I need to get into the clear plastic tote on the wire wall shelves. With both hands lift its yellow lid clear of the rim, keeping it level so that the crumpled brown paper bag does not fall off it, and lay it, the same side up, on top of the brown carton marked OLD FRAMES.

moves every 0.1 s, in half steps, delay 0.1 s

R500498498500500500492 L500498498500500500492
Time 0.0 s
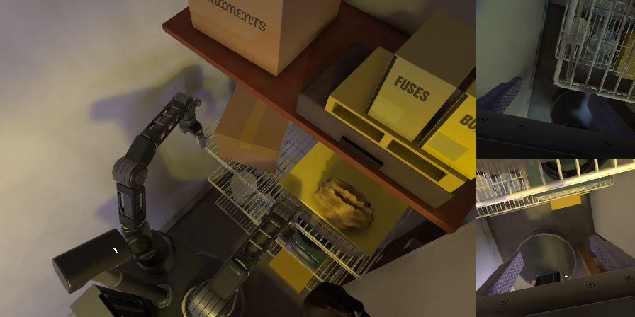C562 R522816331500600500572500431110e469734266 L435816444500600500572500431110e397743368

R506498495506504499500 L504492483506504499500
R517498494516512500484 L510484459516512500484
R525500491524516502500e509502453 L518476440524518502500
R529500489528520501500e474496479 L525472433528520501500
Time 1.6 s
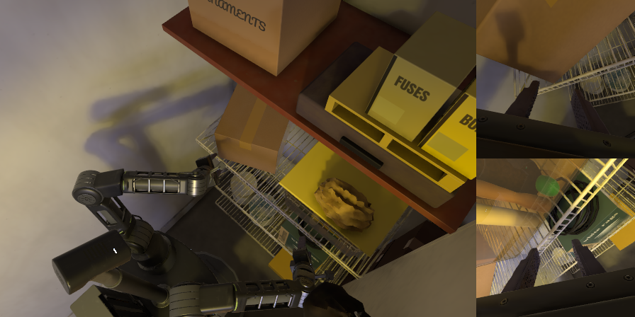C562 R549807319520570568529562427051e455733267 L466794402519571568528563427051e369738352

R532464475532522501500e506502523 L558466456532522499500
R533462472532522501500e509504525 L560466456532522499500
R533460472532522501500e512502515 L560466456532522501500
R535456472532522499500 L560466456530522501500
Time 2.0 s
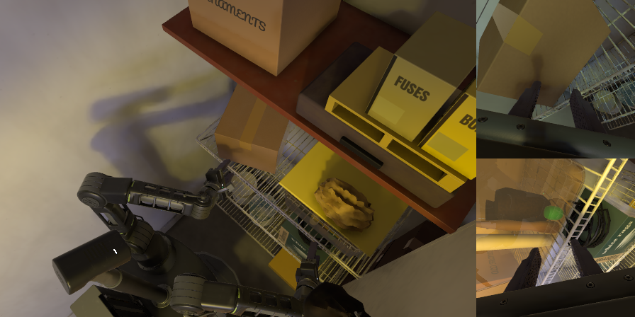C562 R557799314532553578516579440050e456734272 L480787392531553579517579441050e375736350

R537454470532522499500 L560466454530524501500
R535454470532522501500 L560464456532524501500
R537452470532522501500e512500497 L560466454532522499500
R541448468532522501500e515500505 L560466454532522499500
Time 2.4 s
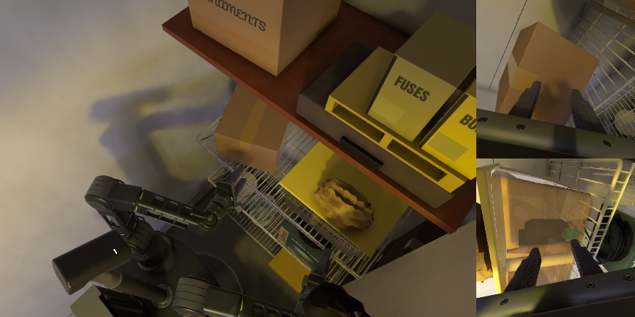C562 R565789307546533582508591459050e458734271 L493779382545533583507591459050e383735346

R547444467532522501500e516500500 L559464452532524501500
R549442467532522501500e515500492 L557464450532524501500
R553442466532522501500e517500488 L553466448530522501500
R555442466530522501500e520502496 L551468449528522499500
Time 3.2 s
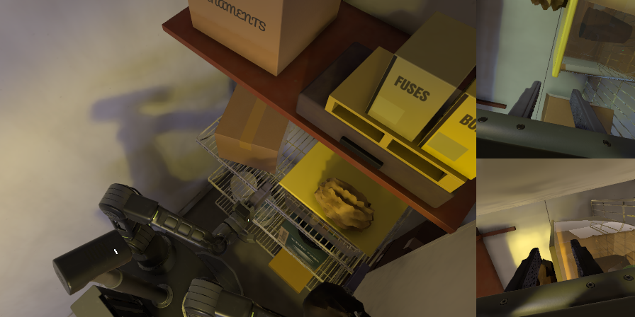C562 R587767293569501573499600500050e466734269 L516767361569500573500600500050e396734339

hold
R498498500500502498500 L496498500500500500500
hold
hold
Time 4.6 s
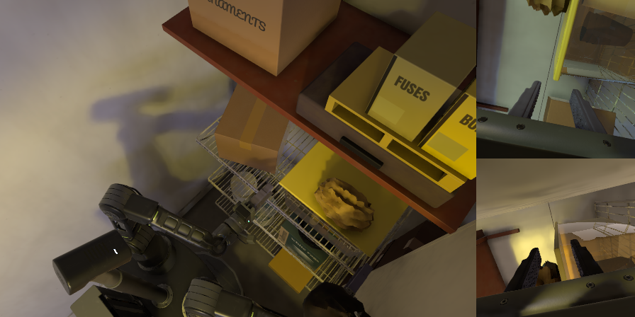C562 R587766293569500572500600500050e466734269 L516766361569500572500600500050e396734339

R496496500e491528509 Le490528505
Re491532509 Le490532503
Re491536509 L498498500e488536503
Re491540509 Le488538503
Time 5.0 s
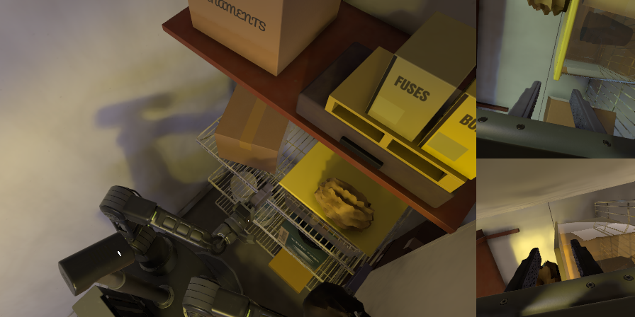C562 R587766293569500572500600500050e463742271 L516766361569500572500600500050e393742340

Re493540509 Le490538503
Re493538509 Le492538503
R498498500e495536507 Le494534503
Re496530504 L498500500e494530503
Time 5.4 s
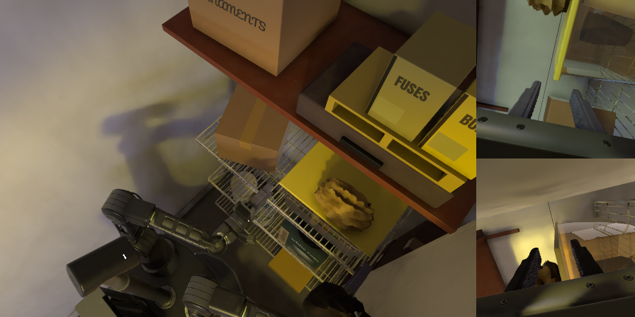C562 R587766293569500572500600500050e462750273 L516766361569500572500600500050e391750340

Re498524504 Le496524500
hold
Re500508502 Le498508500
hold
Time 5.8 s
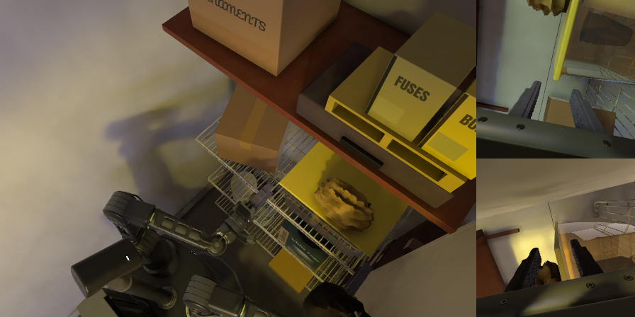C562 R587766293569500572500600500050e461754274 L516766361569500572500600500050e390754340

hold
hold
hold
R512500517500500500478 L512500517500500500478
R526500536 L528498533
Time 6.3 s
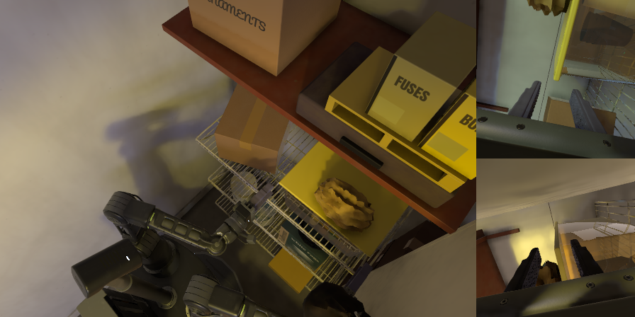C562 R587766294569500572500600500050e462754274 L517766362569500572500600500050e391754341

R543500550e530504503 L543500550
R552500559e538504500 L552500559
R552500559 L554498559
R546498556500500500500 L550498551
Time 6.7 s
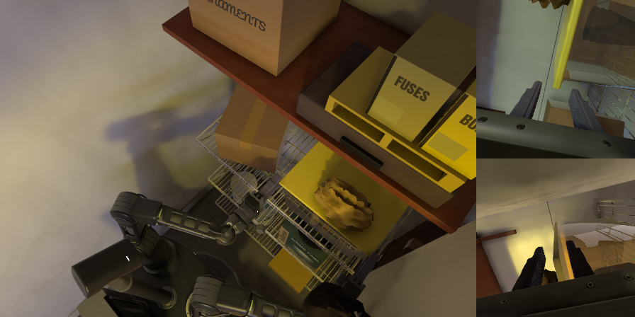C562 R598767305569500572500600500028e469755272 L527766373569500573500600500038e399755341

R537496542 L538498540
R525496532 L527498529
R514496521 L516498518
R507496511 L505498512
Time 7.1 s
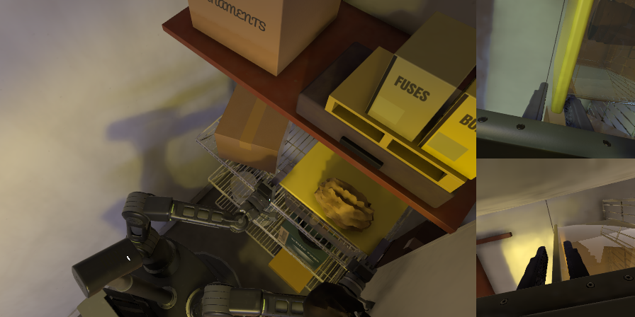C562 R605767314569500573500600500028e474755269 L535766381569500572500600500028e405756341

L501498506
hold
R496498502
R496498502500500500479 L496498498500500500480
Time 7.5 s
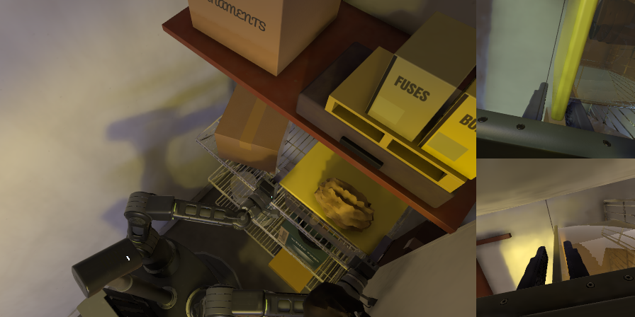C562 R607766315569500572500600500028e476755268 L537766382569500572500600500028e406756341

hold
hold
hold
hold
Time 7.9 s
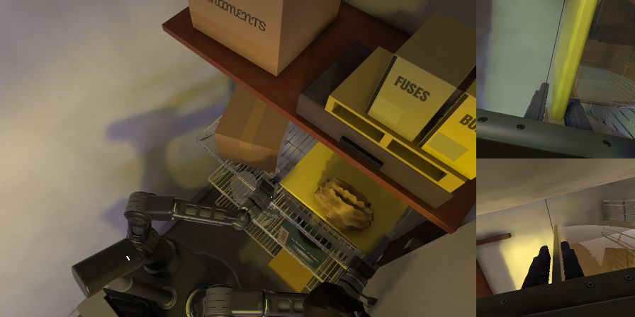C562 R607766315569500572500600500016e476755268 L537766382569500572500600500021e406756341

hold
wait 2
R496492500 L496492500
R496484500 L496484500
R496468500 L496468500
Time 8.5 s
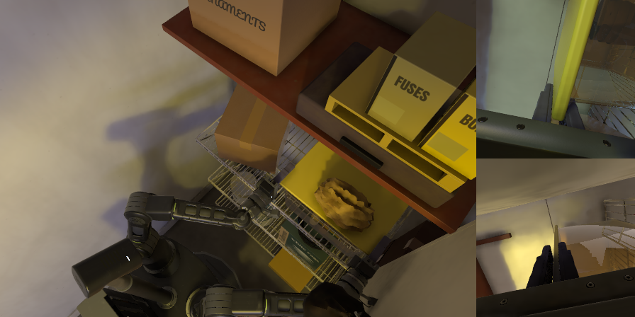C562 R607765315569501572499600500012e475756268 L537765382569501572499600500012e405756341

R494458501 L494458501
R485460508 L487462507
R476468519 L476468519
R462478538 L460478536
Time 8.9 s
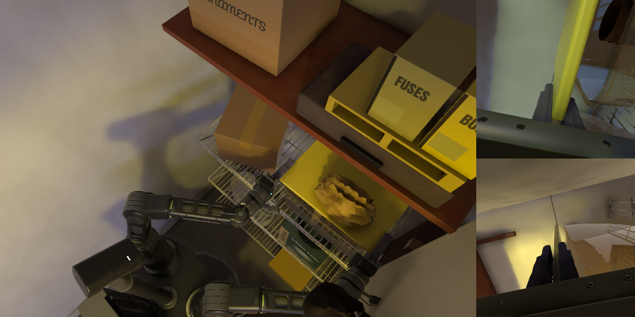C562 R605759316569501572499600500012e474755270 L535759384569501572499600500012e404756342

R451488547 L451488547
R449490548 L451492547
R456494539 L456494539
R471496527 L468496525
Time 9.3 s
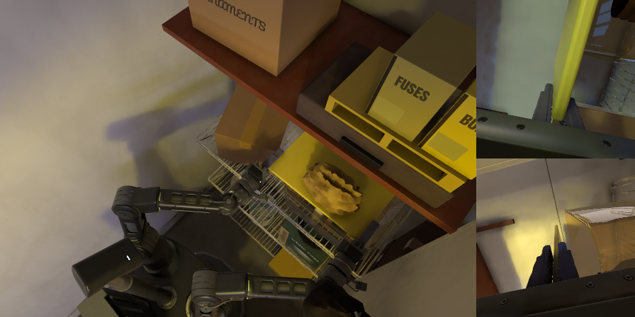C562 R595757327569501572499600500012e463755279 L525757394569501572499600500012e393755346

R482498516 L482498516
R491498507 L491498507
hold
R496496498
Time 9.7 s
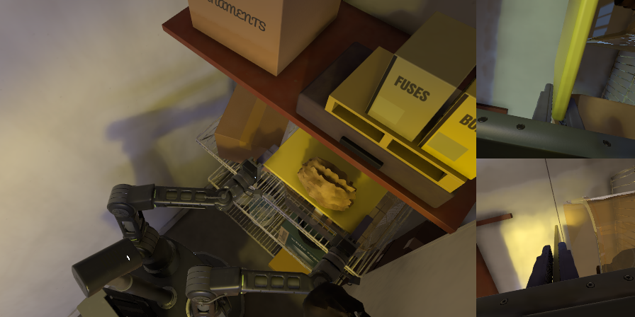C562 R593757330569501572499600500012e461755281 L523757397569501572499600500012e391755347

L496496498502500498500
R496496498502500498500 L496496500
hold
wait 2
Re501502510
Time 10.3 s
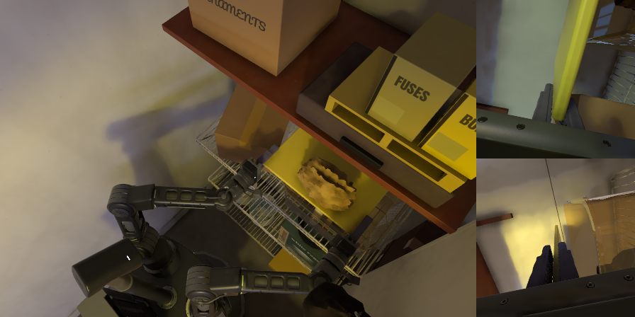C562 R593757330569500572500600500012e461755281 L523757397569500572500600500012e391755347

Re503508528
R496494500e504510536
R492492505 L490494505
R485488512 L483488512
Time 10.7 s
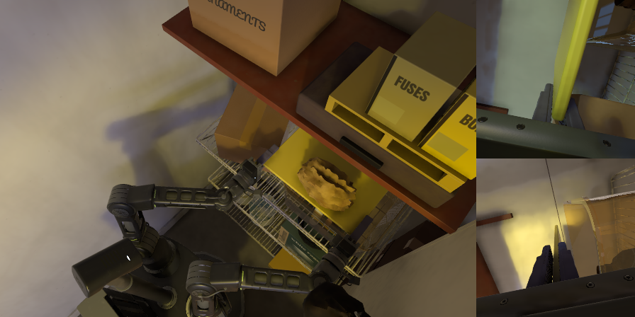C562 R593757330569500572500600500012e461757287 L523757397569500572500600500012e390755347

R474482521 L474482521
R463478532e467504509 L463478532
R448472546 L451474547
R437468555 L440470558
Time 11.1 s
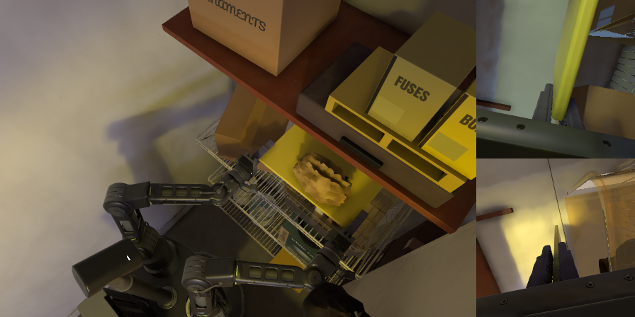C562 R587754336569500572500600500012e453758290 L517754403569500572499600500012e383756350

R428470564500502498500 L433470567
R424474564 L429474572500500498500
R422482566502502498500 L429480574
R422488566502502498500 L429486574500500498500
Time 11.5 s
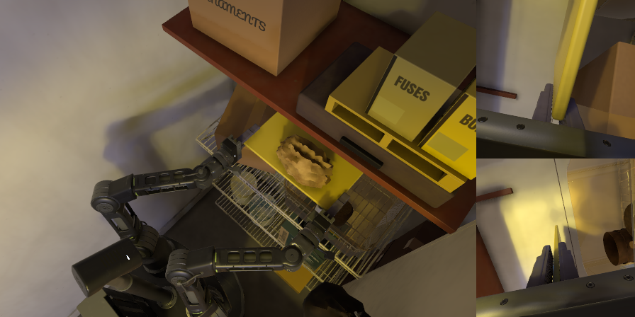C562 R571748350570500571500600500012e438763295 L502748418571500570500600500012e370758352

R422490566500502498500 L429492574
R422494564 L429496574500500498500
R422496564500502498500e444538518 L429496574
R422498566e447548530 L429496576500498500500
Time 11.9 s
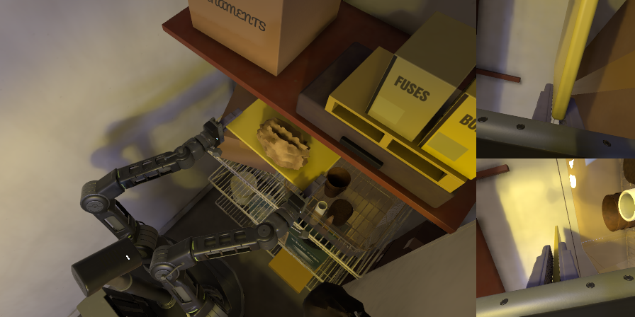C562 R556747363572500569500600500012e427769298 L489748433573500569500600500012e362760353

R422498566502500500500e453548527 L431496575502498500500e478510504
R422500566502500498500e457544516 L431498573e481512508
R424506564e461542514 L429502572500496500500e478516516
R426514564500498500500e465544516 L429508570500496500500e469528533
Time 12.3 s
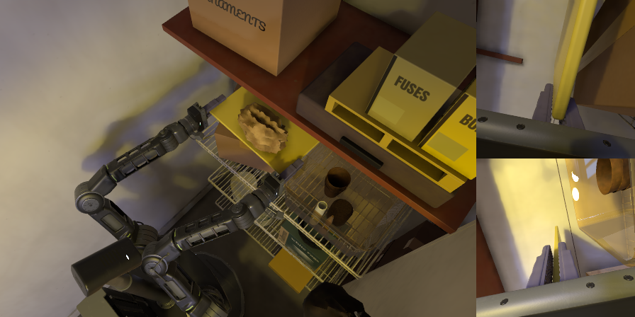C562 R540748379574500567500600500012e416780303 L473749450574500567500600500012e356763354

R435530557 L440524562e467532536
R446546546 L451538551e476524523
R465550528502498500500e473542509 L467542532502496500500e495500494
R481548512e477536510 L483540514e517472470
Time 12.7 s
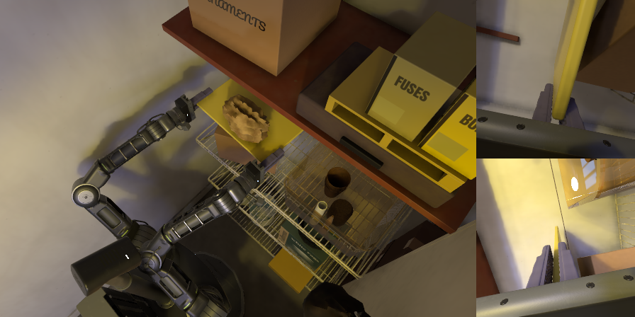C562 R525757393575500567500600500012e407793308 L459758464575500566501600500012e347772362

R492540501e487528507 L494530505e530462463
R498528496e491524509 L500522500e529468471
R498518498e495518507 L498516500e528474475
R498510496e496510502 L500508502e526478481
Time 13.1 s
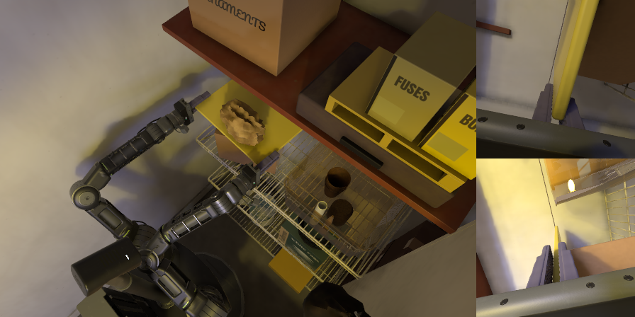C562 R524765394574500567500600500012e405797309 L458765465575500567501600500012e349768358

Re498504500 L502500500e521484488
R500500496 Le519486488
Le517488490
Le513490493
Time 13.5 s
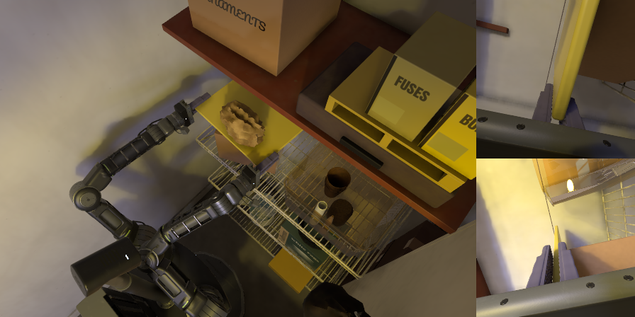C562 R523766394574500567500600500012e405798310 L458766465574500567501600500012e351767357

Le513490493
hold
hold
R500500496500500500518 L502500500500500502518
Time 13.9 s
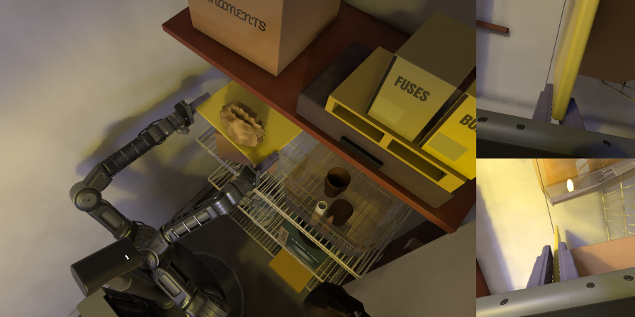C562 R523766394574500567500600500012e405799310 L458766465574500567500600500012e351766356

hold
hold
L500500498
R500498498
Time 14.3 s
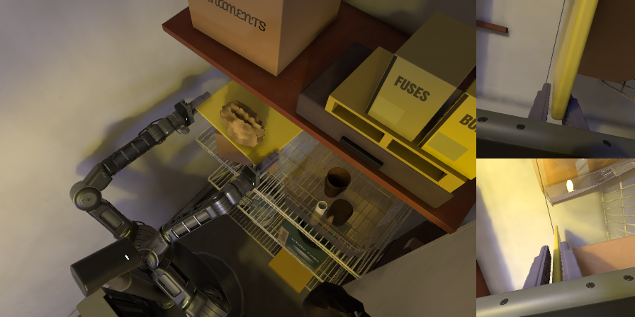C562 R523766394574500567500600500027e405799309 L458767466574500567500600500028e351767357

hold
hold
R507498485 L492498499
R513498471500500500508 L480498504502500500508
